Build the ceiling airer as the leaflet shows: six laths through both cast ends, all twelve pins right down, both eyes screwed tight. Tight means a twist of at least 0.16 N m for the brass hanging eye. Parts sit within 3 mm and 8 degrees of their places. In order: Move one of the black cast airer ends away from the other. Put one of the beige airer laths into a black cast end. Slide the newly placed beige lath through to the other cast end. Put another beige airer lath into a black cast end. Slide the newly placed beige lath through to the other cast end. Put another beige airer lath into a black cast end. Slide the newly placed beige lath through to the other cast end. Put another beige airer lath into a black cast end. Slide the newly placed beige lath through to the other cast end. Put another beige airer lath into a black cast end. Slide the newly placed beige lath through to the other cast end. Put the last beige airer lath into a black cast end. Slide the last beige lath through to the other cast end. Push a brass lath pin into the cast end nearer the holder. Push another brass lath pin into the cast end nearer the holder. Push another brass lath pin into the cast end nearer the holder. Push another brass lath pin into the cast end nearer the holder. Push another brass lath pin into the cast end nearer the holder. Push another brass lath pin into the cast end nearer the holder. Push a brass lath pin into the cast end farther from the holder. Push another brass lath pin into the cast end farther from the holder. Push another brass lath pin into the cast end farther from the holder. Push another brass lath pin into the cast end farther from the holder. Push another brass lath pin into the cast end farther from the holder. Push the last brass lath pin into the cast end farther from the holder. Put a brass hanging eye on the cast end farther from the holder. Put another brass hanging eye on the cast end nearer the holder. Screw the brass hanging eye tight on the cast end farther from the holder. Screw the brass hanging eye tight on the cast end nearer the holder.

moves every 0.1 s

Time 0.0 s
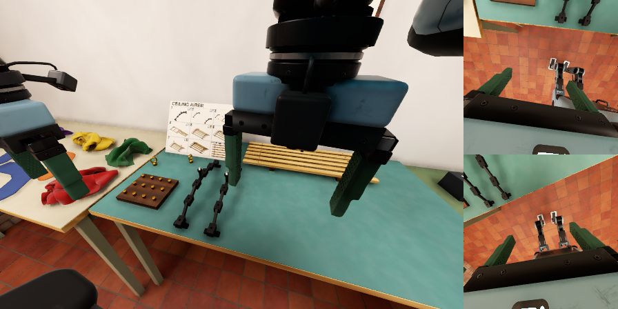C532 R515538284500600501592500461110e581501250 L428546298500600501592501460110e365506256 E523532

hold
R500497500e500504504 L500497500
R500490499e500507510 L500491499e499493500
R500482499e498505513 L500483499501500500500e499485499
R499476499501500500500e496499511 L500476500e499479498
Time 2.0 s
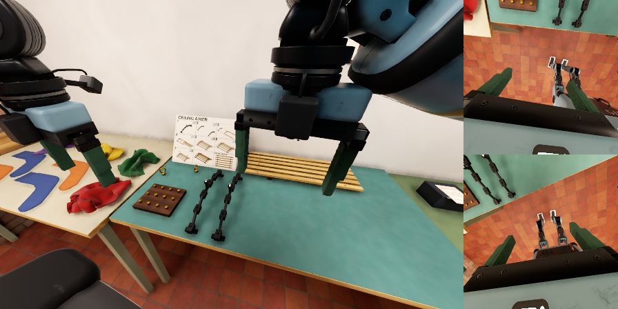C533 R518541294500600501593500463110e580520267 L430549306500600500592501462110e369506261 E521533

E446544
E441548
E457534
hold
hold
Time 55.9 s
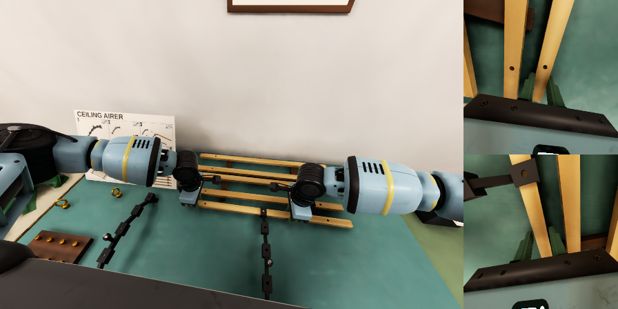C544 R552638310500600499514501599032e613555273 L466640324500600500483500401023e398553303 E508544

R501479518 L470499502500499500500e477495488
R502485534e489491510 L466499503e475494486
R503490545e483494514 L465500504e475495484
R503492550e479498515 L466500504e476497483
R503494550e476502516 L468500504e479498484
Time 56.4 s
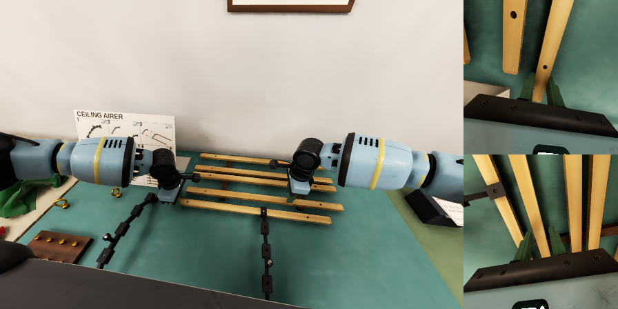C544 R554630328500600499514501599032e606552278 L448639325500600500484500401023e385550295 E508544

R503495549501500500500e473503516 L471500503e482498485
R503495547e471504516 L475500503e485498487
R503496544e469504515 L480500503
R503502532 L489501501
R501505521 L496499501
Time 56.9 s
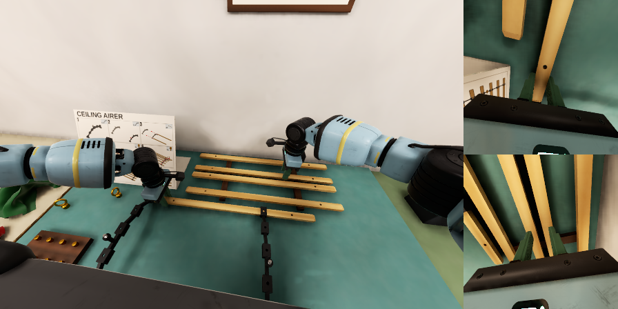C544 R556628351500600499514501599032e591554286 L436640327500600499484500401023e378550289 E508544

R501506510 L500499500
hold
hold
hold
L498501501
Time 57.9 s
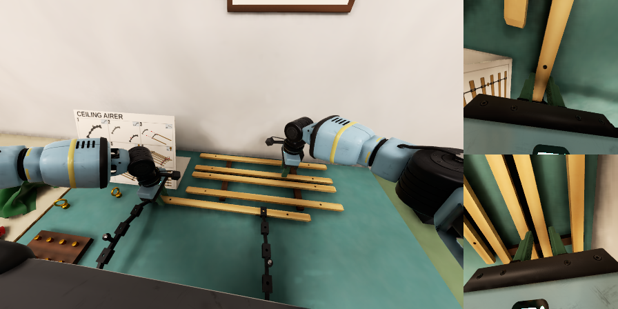C544 R556630354500600500514500599032e588555287 L432640328500600500483500401023e376550287 E508544

L484501502
L484501502
L489501502
hold
hold
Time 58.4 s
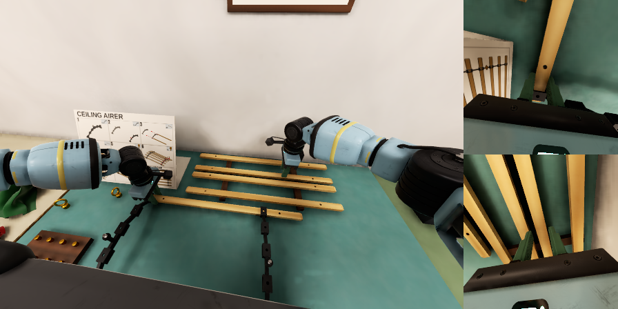C544 R556630354500600500514500599032e588555287 L426640329500600500483500401023e373550284 E508544

hold
L500501500500499500510
hold
hold
hold
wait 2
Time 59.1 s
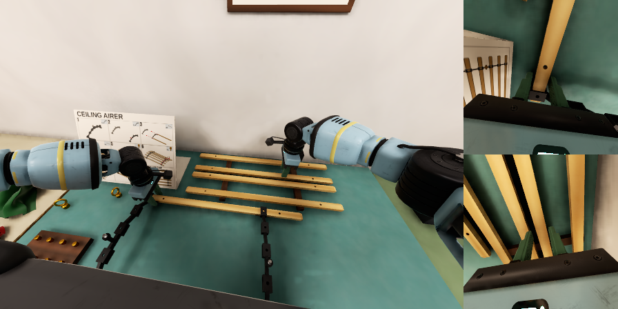C544 R556630354500600500514500599032e588555287 L426640329500600500484500401033e373550284 E508544

L509500499
L518500498
L525500497e512498513
L527500496
L525499496
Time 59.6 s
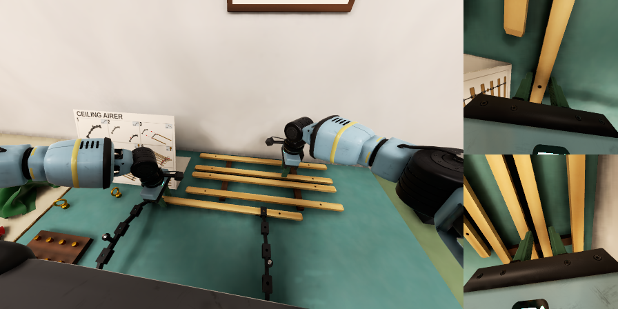C544 R556630353500600500514500599032e588555287 L437640327500600500484500401033e377550289 E508544

L518499498
L510500499
hold
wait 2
L500500500500500500467
hold
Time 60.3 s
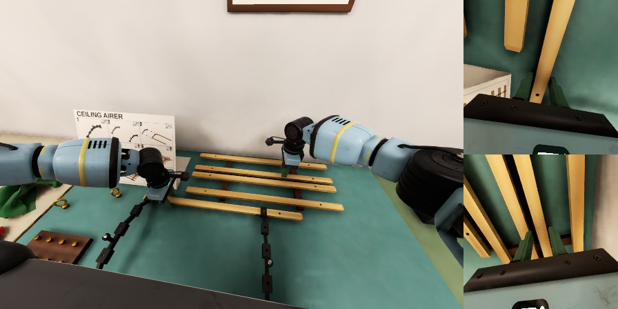C544 R556630353500600500514500599032e589555287 L441640327501600500484500401032e380550291 E508544

hold
hold
hold
hold
R500509500 L490500501
R500518501500499500500 L481500502
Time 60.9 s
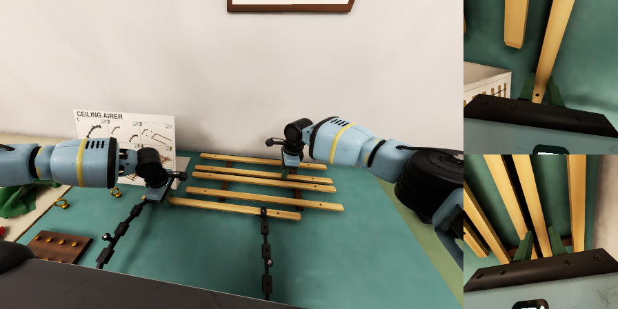C544 R556632354500600500514500599032e588556287 L438640327501600500484500401023e379550291 E508544

R500522500 L476501503
R500518500 L476500504
R500511500 L477500503e491498490
L480500503e493497492
L488501502
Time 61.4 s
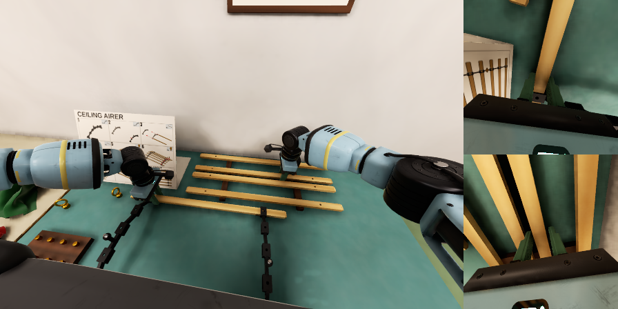C544 R556639354500600500513500599032e586561287 L426640329501600500484500401023e373550285 E508544

L496501500
hold
hold
R500500500500500500468 L500500500500500501511
hold
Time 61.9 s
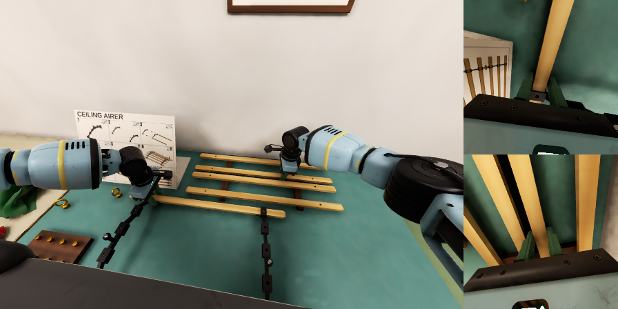C544 R556639354500600500513500599024e586561287 L426640329500600500484500401034e373550284 E508544

L500500501
hold
hold
hold
R500495500 L500491500500500500516
R500489500 L501480500
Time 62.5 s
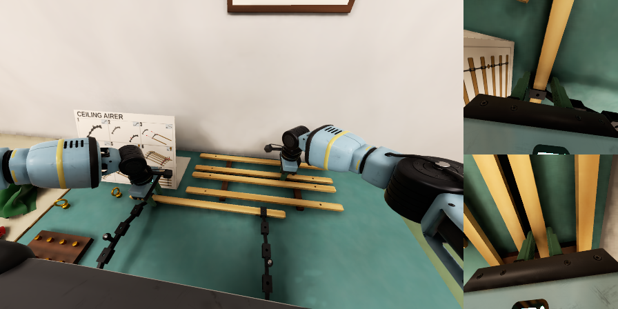C544 R556638354501600500513500599023e586561287 L426637329500600500484500401049e373549284 E508544

R500480499 L505470499
R502475495 L510467498
R510478480e530481490 L518468498
R518486465e544482482 L523473497
R523492456 L522480496e507490508
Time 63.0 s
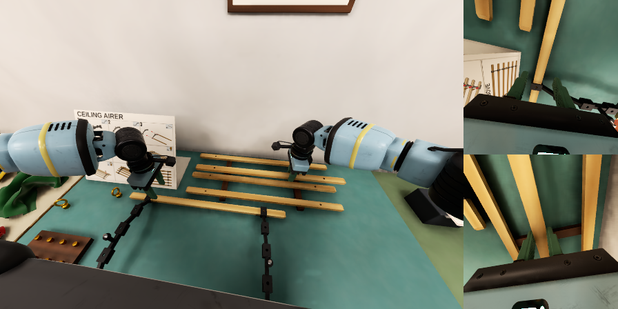C544 R561628343501600501513499599023e598552283 L434621328500600500484500401050e373544284 E508544

R523495452 L516486497e507491507
R523496452 L508493499
R523497453
R524498451
R524498451499501500500
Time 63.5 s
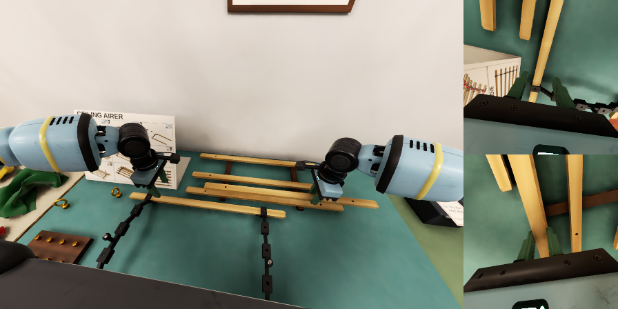C544 R573626317500600501513499599023e621549265 L437619327500600500484500401050e375541286 E508544

R524497451
R525497452e529495458 L501499499
R527497455e526495456 L509497496
R532498459e524498452 L519493492
R539498465 L531490486
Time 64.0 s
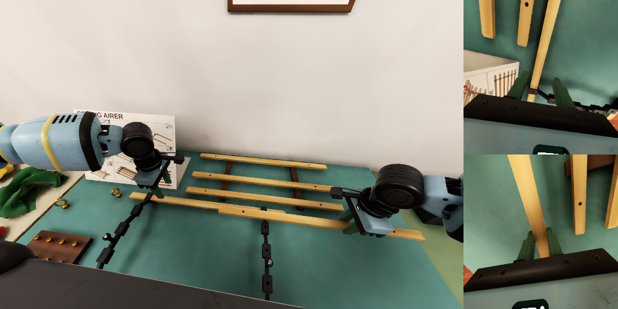C544 R588624293500600500514500599023e636547241 L443617325500600500484500401050e377541288 E508544

R544499472 L538487483
R548499480 L542486481499500500500
R550499486 L544486480e527488520
R552500490500501500500 L545486480499499500500
R553501491 L545485480
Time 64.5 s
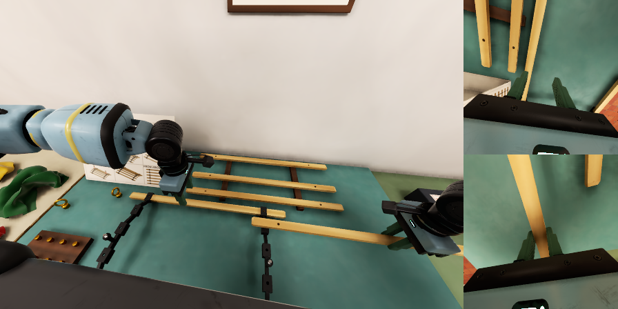C544 R615624283500600500514500599023e642548217 L466609314500600500485500401050e390536298 E508544

R550503492 L545485479
R544506493 L544485480e539490517
R534513493 L541486481e538488514
R522519494 L538488483e536489511
R504515497 L530490487
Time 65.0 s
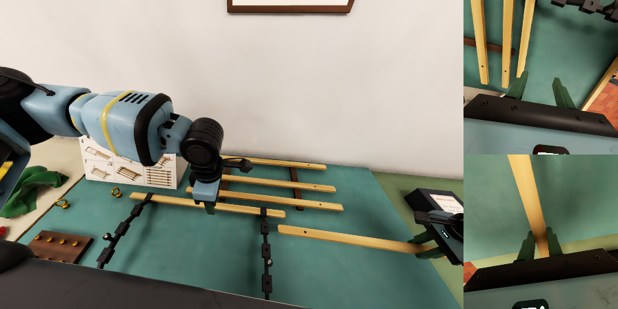C544 R633631279500600500515500599023e642549208 L488602304500600500485500401050e410531307 E508544

R491507500 L521493491
R489502501 L510497495
L503499498
hold
hold
R496500501
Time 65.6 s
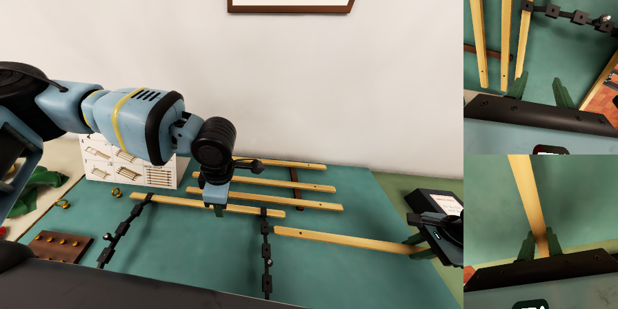C544 R630632279500600500515500599023e643550209 L492601302500600500485500401050e416530308 E508544

R493501502 L500500500500499500500
R492502502
R493501502 L500500500500500500500
R494500501
R495500501
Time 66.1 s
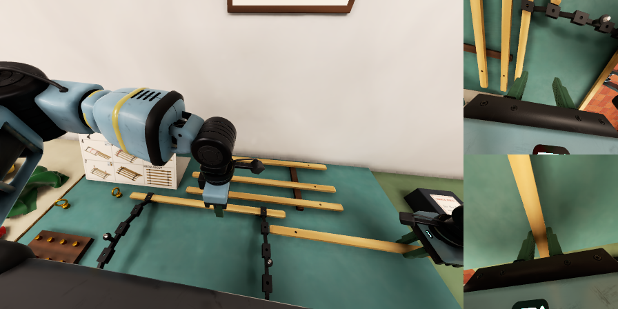C544 R626632280500600500515500599023e643550211 L492601302500600500486500401050e416530308 E508544

R495500501
R495500501
R495500501
R494500500
hold
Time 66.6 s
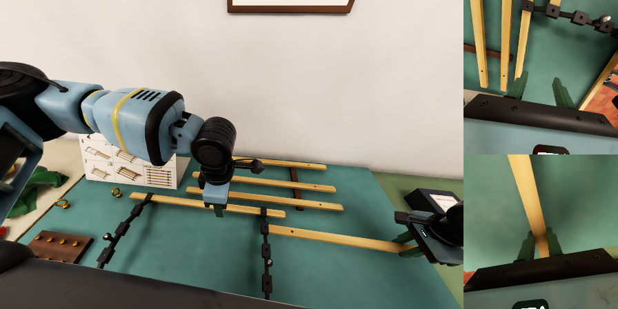C544 R624632281500600500515500599023e643550212 L492601302500600500486500401050e416530308 E508544

hold
hold
R488500502 L500500500500500500486
R475500504
R463500506
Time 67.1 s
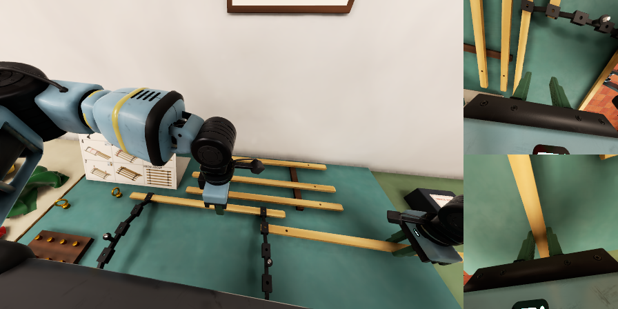C544 R618633282500600500515500599023e642550215 L492601302500600500486500401036e416530308 E508544

R457500507e497498527
R453501507
R451500508 L499501501
R450500507 L492506502
R449501507 L484513502
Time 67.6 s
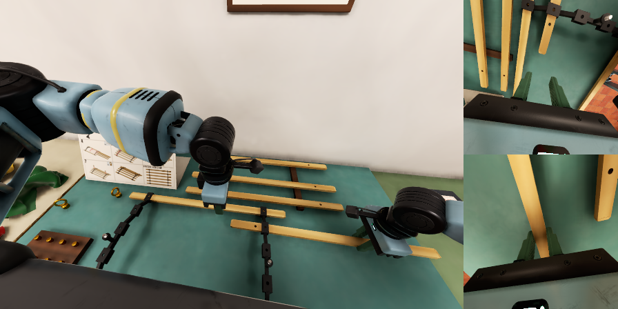C544 R593632286500600500515500599023e639550232 L491601302500600500486500401036e415530308 E508544

R450501507 L476520503
R450501508e481501544 L470525504
R451500508 L467528505e471512491
R451500507500499500500 L465529505
R452501507 L467528504
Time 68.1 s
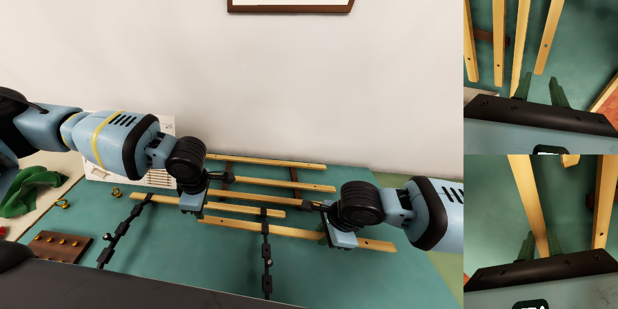C544 R566633291500600500514500599023e628551256 L475615305500600500486500401036e400537304 E508544

R456501506 L470525504
R465501505 L477519503
R475501504 L484514502
R487501502 L491508501
hold
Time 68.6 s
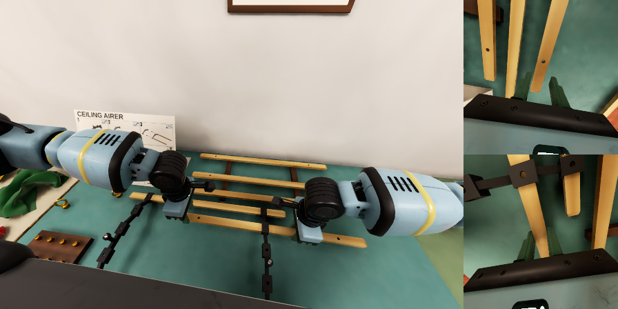C544 R549633293499600500514500599023e618554268 L464624306500600500486500401036e391543299 E508544

hold
hold
L500508501500501500500
L500517502500502500500
L500520502500502500500
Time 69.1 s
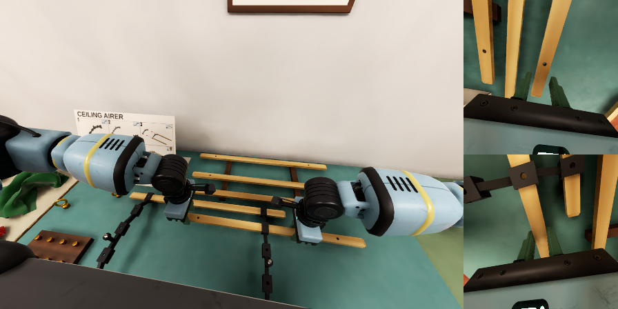C544 R549633293499600500514500599023e618554268 L464629307500600499484499401036e392545300 E508544

L500517501e505506503
L500510500
hold
hold
hold
R500501500500500499510 L501500500500500500464
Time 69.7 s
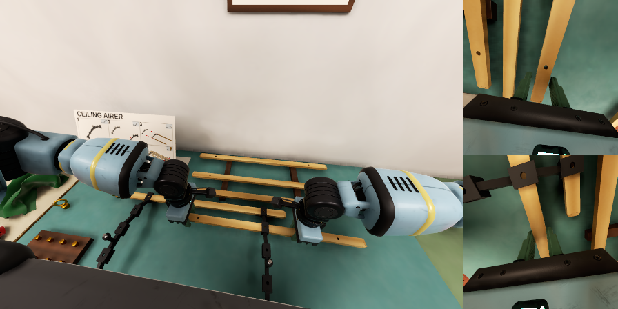C544 R549633293499600500514500599023e618554268 L464632307500600500483500401035e393546300 E508544

R500501500500500499509
L500500500
hold
hold
hold
R500488500500500500540 L490500501
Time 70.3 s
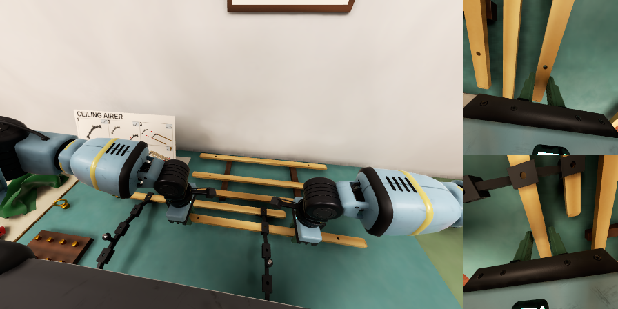C544 R549633293500600500514500599033e617554269 L463632307500600500483500401023e393546300 E508544

R501478503500500500540e501485500 L479500502
R502481520500500500540 L470500503
R503491539499500500540 L467500503
R504497551499500500535 L465500504500499500500
R505500553 L466500504
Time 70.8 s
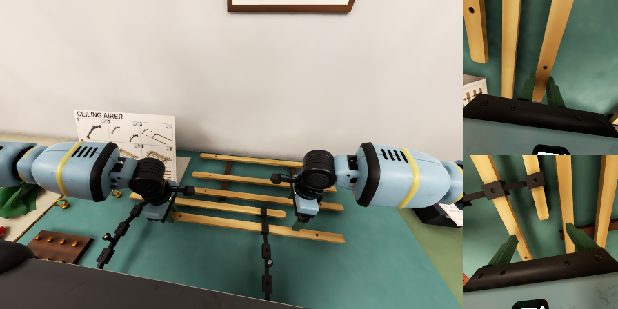C544 R551626310500600499514501599104e615550272 L447632309500600500484500401023e379546291 E508544

R505501553e482500515 L469500504e479496479
R505501554e479500516 L472499504
R506501555e475503517 L476499504
R505502554501500500500e472506517 L480500503
R505501553e469506517 L489500501
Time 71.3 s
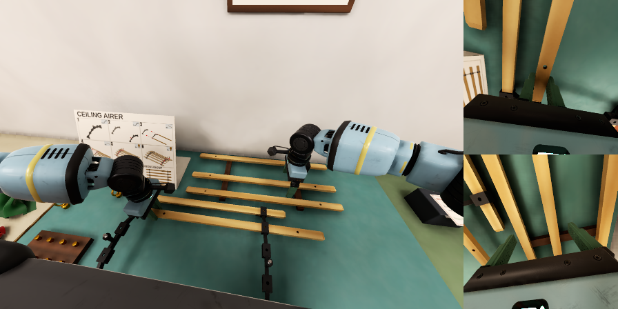C544 R555627340500600499514501599104e602552281 L434632311500600499484499401023e370545281 E508544

R505502551e464508518 L496501500
R505502547e462509516
R504502540501500500500e461509514
R503503534e460509512
R502507526e461511509
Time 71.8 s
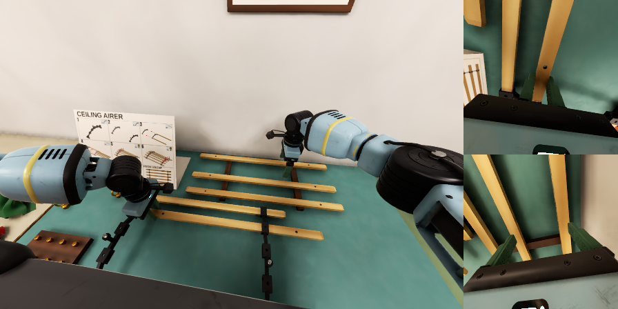C544 R557628361500600499514501599104e581556289 L433632310500600499484499401023e369545280 E508544

R501510517e467511505
R501506508
hold
hold
hold
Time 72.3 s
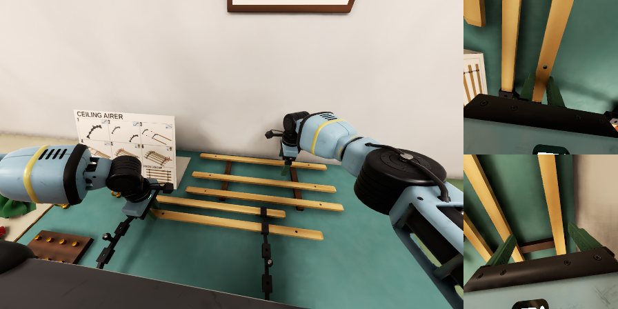C544 R558630365500600500514500599104e572559291 L433632311500600499484499401023e369545280 E508544

L498501501
L496502502
L493502502
L490501502
L487500502
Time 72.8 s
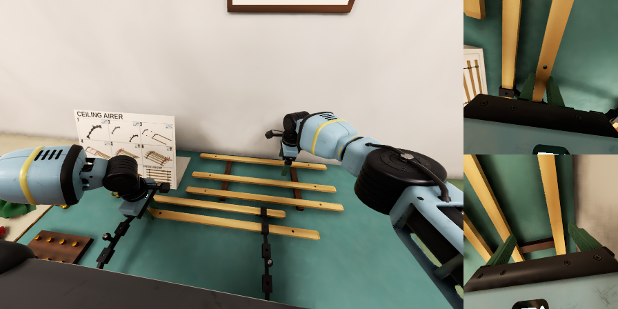C544 R558630365500600500514500599104e572559291 L430633311501600499483499401023e368546278 E508544

L485500502501499501500
L483501502
L483501502
L489501502
hold
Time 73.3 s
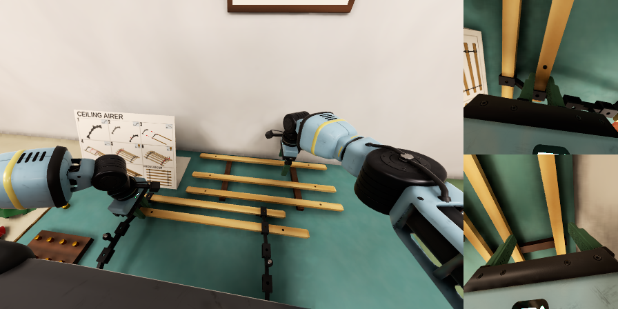C544 R558630365500600500514500599104e572559291 L423633312500600500484500401023e364546273 E508544

hold
L500501501500500501510
hold
hold
L500500500
R500500500
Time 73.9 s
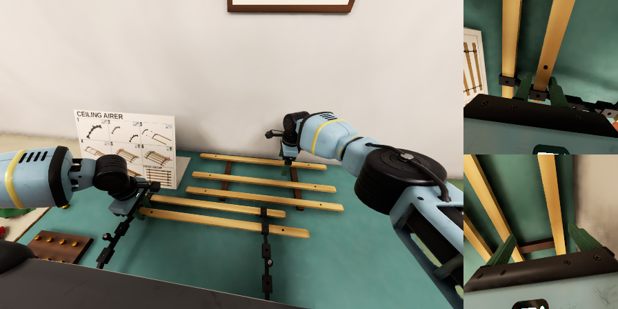C544 R558630365501600500514500599104e572559291 L423633312500600500484500401033e364546273 E508544

hold
hold
L509500499
L518500498
L525500497
L528500496e514496520
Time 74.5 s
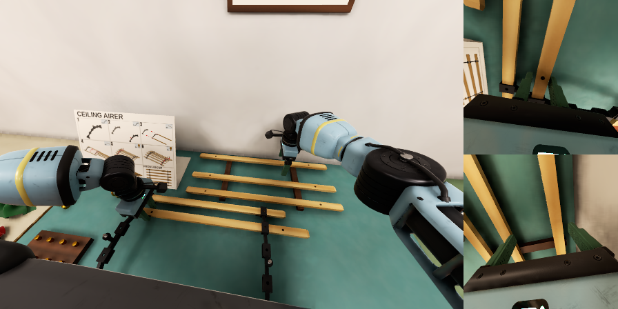C544 R558630365501600500514500599104e572559291 L430633312500600500484500401033e367546278 E508544

L524500496
L518499497
L510500498
hold
hold
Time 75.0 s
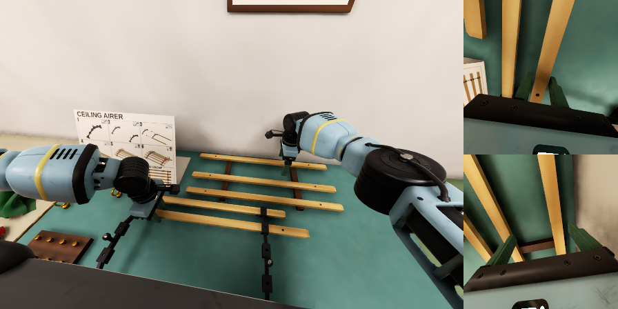C544 R558630365501600500514500599104e572559291 L438633310500600500484500401033e372546284 E508544

hold
L500500500500500500467
hold
hold
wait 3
R500509500 L490500501
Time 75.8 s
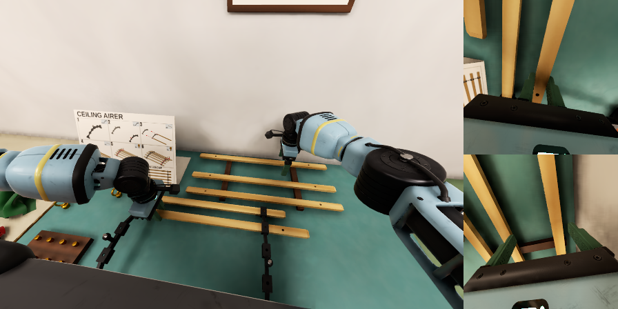C544 R558630365500600500514500599104e572559291 L438633310500600500484500401023e372546284 E508544

R500518500500499500500 L481500503
R499521499 L477500503
R500517500 L477500503
R500510500 L478500503
L480500503
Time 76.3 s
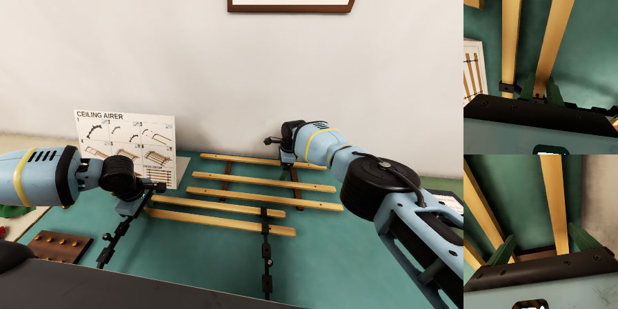C544 R558639364500600500513500599104e567565291 L426633312500600500484500401023e366546275 E508544

L488500502
hold
hold
hold
R501500500500500500460 L500500500500500499511
R500500500500500500460
